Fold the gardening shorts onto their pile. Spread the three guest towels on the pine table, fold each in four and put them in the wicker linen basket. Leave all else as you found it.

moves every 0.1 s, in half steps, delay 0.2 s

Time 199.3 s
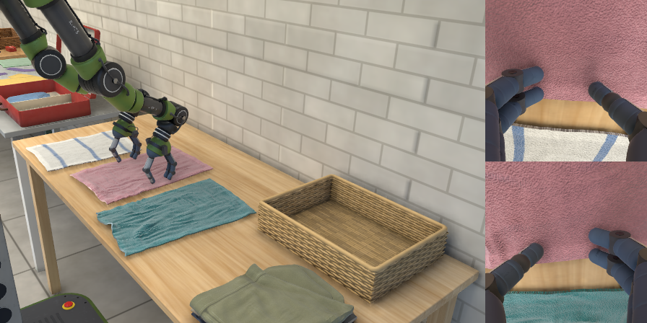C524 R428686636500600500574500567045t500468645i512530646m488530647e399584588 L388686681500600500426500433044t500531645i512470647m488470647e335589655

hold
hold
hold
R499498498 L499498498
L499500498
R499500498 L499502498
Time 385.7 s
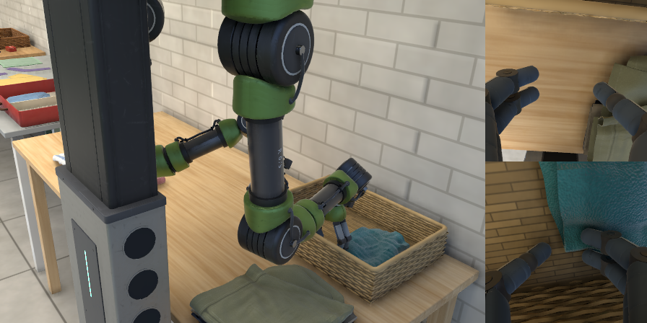C524 R563686529508599490562487422030t500476646i512523647m488523646e515627454 L518657529500600500562500422054t500536645i512465646m488465646e425626530

hold
hold
hold
R499500498
R499502498
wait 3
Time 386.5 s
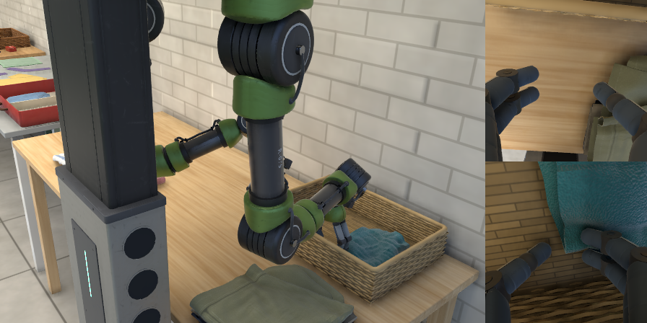C524 R563686529509599489562486422030t500476646i512523647m488523646e515627454 L518657529500600500562500422054t500536645i512465646m488465646e425626530

R499502498
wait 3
Rt500505500i500495500m500496501
hold
Rt500505500m500496500
Rt500505500i500495500m500494500
Rt500505500i500495500m500494500
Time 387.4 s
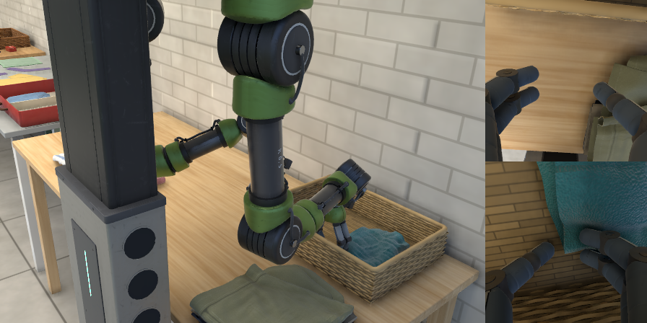C524 R563686529509599489562486422023t500481646i512521647m488520647e515627454 L518657529500600500562500422054t500536645i512465646m488465646e425626530

Rt500505500i500495500
Rt500505500i500495500m500494500
Rt500505500i500495500m500494500
Rt500505500i500495500m500494500
Rt500506500i500495500m500494500
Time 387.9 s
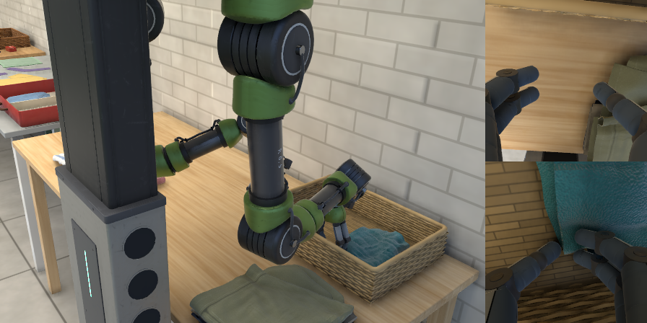C524 R563686529509599489562486422010t500487646i512517647m488513647e515627454 L518657529500600500562500422054t500536645i512465646m488465646e425626530

R499502498t500506500i500495500m500494500
Rt500506500i500494500m500494500
Rt500507499i500499499m500493499
Rt500507497i500494498m500495498
Rt500517491i500485495m500488494
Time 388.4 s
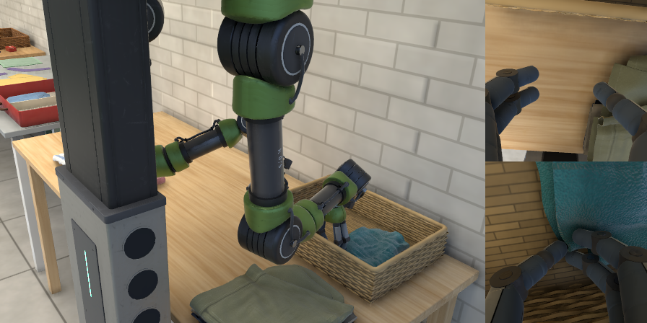C524 R563686529509599489562486422000t500493647i512515648m488504647e515627454 L517657529500600500562500422054t500536645i512465646m488465646e425626530

Rt500525484i500477491m500481489
Rt500527482i500476489m500479488
Rt500525484i500479490m500480489
hold
Rt500522486i500482491m500482490
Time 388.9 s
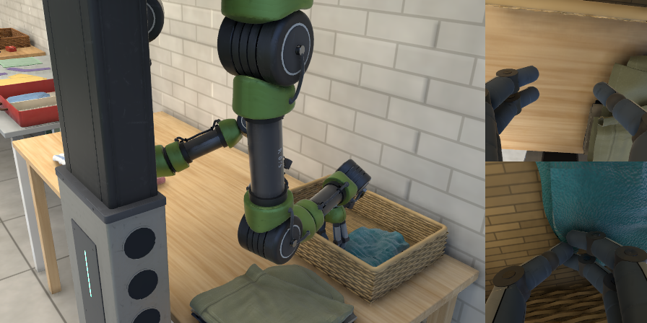C524 R563687529509599489562486422000t500499643i512509645m488500645e515627454 L518657529500600500562500422054t500536645i512465646m488465646e425626530

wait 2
R499490498
R499484498
R499474496
R499468496
R499466496
R501470497
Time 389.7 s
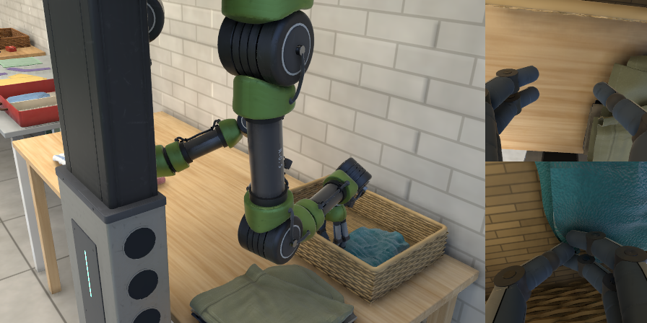C524 R563684529509599490562486422000t500500643i512509645m488500645e515627454 L518657529500600500562500422054t500536645i512465646m488465646e425626530

R501480497
R500488500
hold
hold
hold
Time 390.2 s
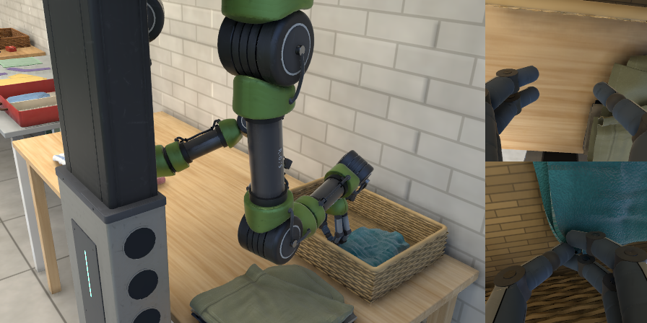C524 R564680528509599489562486423000t500500643i512509645m488500645e515627454 L518657529500600500562500422054t500536645i512465646m488465646e425626530

R499492496501500502500 L502496499t500496500i500504500m500504500
R501484494504500502500 L504496499499500498500t500495500i500505500m500505500
R503478491505500504500 L510498501
R506474487505500504500 L514498500496500498500t500495500i500505500m500505500
R508468483506500506500 L519498500496500498500t500496500i500505500m500505500
R510464482509500506500 L522498500495500496500t500500501i500501500m500501500
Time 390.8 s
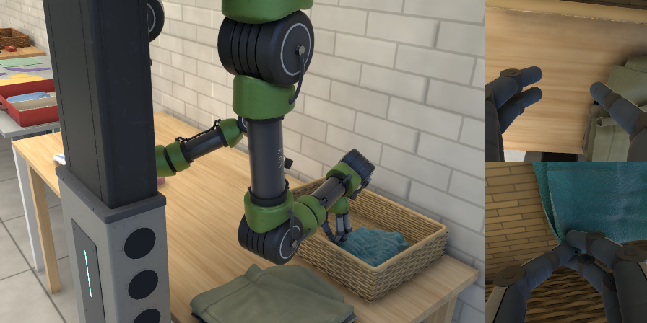C524 R564678528507599491562488422000t500500643i512509645m488500645e515627454 L518657529501600500562499422046t500532645i512469646m488469646e426626530

R512460478510500508500 L525500502495500496500t500493499i500505499m500505499
R513460477510500508500 L528500503495500496500t500498500i500502500m500501500
R515460476510500508500 L532500501494500494500t500492498i500506499m500506499
R517462475510500508500 L534500501494500494500t500501501i500500501m500500501
R519462471510500508500 L536500500494500494500
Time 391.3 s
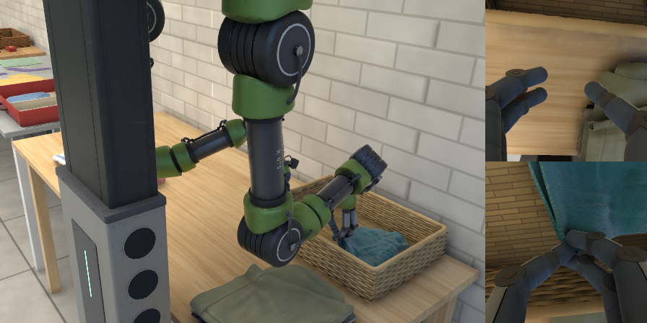C524 R566671524503600497562496422000t500500643i512509645m488500645e515627452 L523657529503600496562495422035t500526645i512474646m488474646e430627531

R520464468510500508500 L536502500494500494500t500503501
R521464467510502508500 L539504501494500494500i500499500m500499500
R521466467510504508500 L542506501494500494500
R523468466510506508500 L542506501494500494500
R525472465510508508500 L543506500494500494500
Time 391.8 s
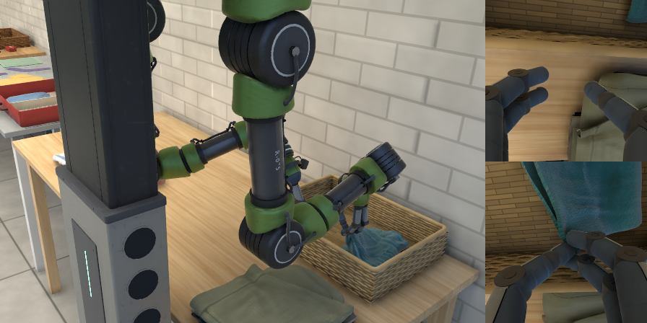C524 R570664518497600505562506422000t500500643i512509645m488500645e515627451 L532658530506599492562489422035t500527646i512474647m488474647e436627532

R526476464512512507500 L540508500494500494500
R525480462512514507500 L541508497494500494500
R525484462512516507500 L538510496496500493500
R525486462509516506500 L540508495496500493500
R526488464509518506500 L538510496495500496500
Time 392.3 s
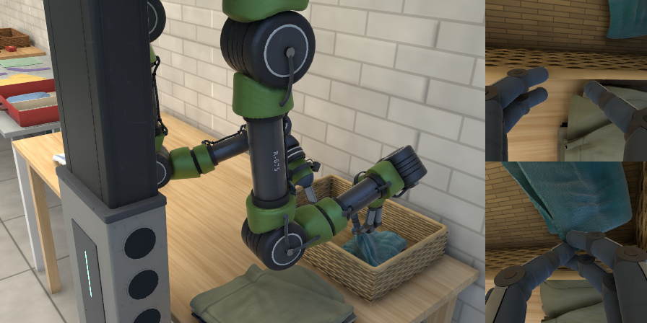C524 R576659510491599514555517418000t500500643i512509645m488500645e516627450 L542661530510599487561483423036t500527646i512474647m488474647e443627533

R528490462509518506500 L540510495495500496500
R526492464509516506500 L537512495495500496500
R526492464508514504500 L534512494
R522494469506512506500 L530510495497500495500
R520494472505512504500 L526508495
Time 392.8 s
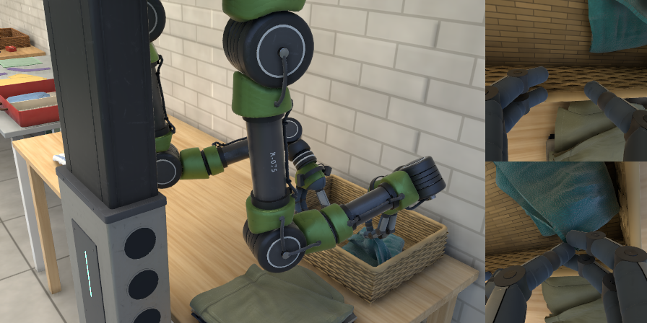C524 R582657503489597523544525414000t500500643i512509645m488500645e516627449 L551663529513598483561479424036t500527646i512474647m488474647e450627535

R515496478503508505500 L521506496498500497500
R511496483502504503500 L515504497
R506498491501500502500 L508502497
R502498496
hold
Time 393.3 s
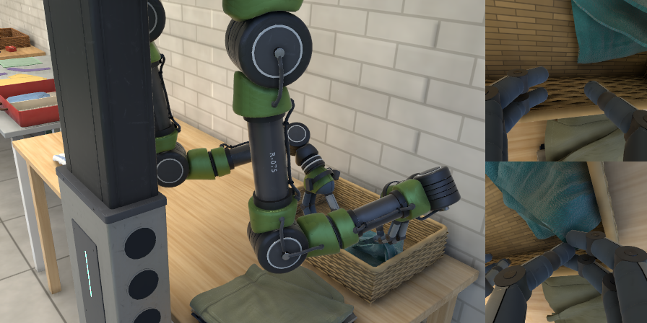C524 R586656498487596526537529412000t500500643i512509645m488500645e518627449 L556666528515597482560476424036t500527646i512474647m488474647e453626535

hold
hold
R497496499 L503502498
L509508492501500502500
L519516485504500502500
L523522480505500504500
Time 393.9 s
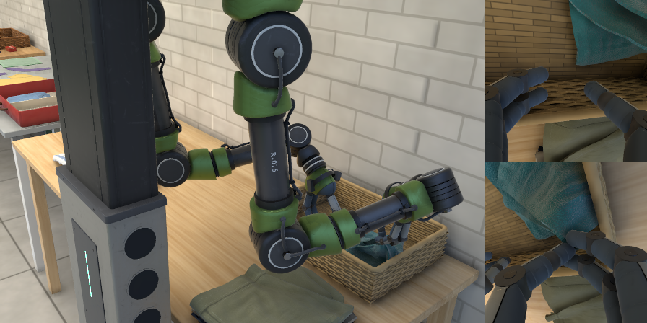C524 R587656498487596526538529412000t500500643i512509645m488500645e518627449 L557667527515597482560477424036t500527646i512474647m488474647e454626535

L525528479505500504500
L525532479505500504500
L521532481505500504500
L520534482
L515536483504500502500
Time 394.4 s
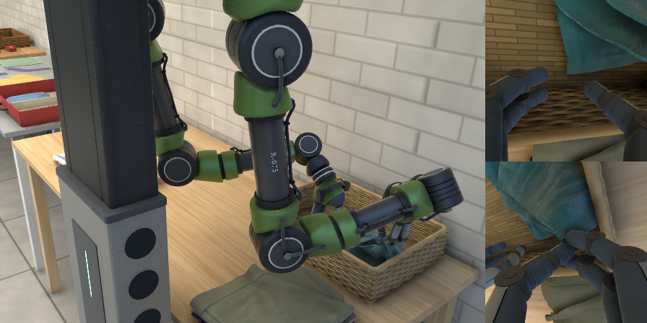C524 R587657498487596526538529412000t500500643i512509645m488500645e518627449 L562673523511598485561481423036t500527646i512474647m488474647e459625535

L516538485504500502500
L513540487504498502500
L511540488
L508534490503500501500
L504528492503500501500
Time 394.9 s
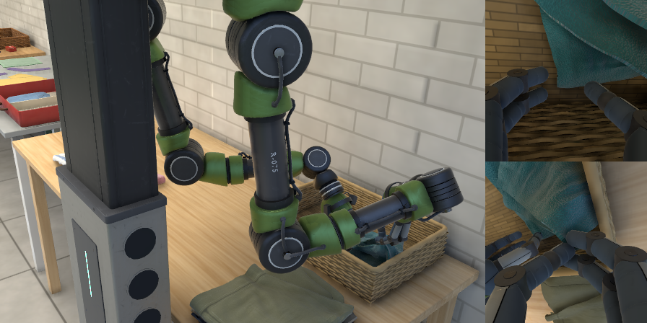C524 R587657498487596526538529412000t500500643i512509645m488500645e518627449 L566682520509599488562485423036t500527646i512474647m488474647e463624534

hold
L499506498
hold
hold
hold
